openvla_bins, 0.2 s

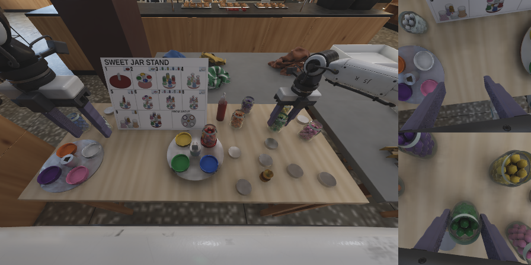R 349 -44 589, 0 60 80, 100 0 0, 57. L -314 0 389, 0 61 80, 100 0 0, 76. Base. Head 0 53. Camera 499, 0 -60 -80

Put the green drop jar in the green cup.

110 124 109 128 128 128 94 128 128 128 128 128 128 152 128 128 128 128 128
